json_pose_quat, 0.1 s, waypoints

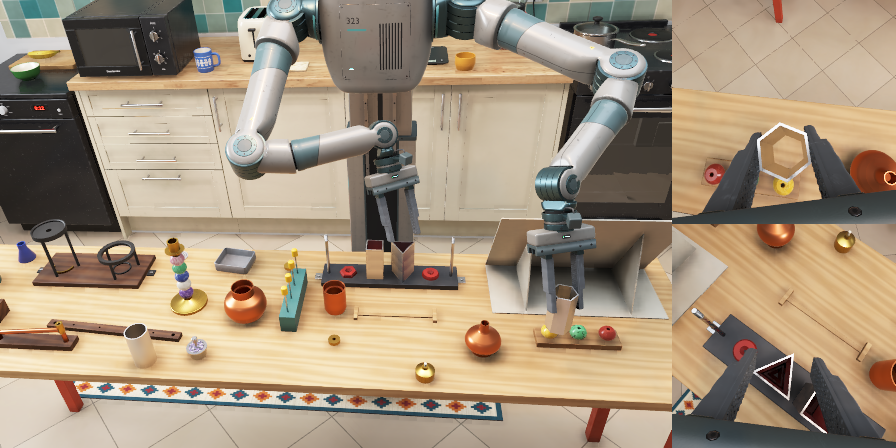R 459 86 164, 38 22 -90, 49 -87 -1, 64. L 723 433 176, 44 11 -89, 26 -97 0, 48. Base. Camera 1673 102 1049, -81 -13 -57, -11 99 -6
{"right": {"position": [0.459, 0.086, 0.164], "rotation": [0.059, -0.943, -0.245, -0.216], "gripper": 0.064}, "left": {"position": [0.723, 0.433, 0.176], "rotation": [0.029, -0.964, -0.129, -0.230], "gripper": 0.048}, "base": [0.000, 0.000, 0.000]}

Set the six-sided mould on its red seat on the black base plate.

{"right": {"position": [0.474, 0.059, 0.187], "rotation": [0.060, -0.942, -0.249, -0.217]}, "left": {"position": [0.703, 0.394, 0.187], "rotation": [0.023, -0.969, -0.101, -0.226], "gripper": 0.038}}
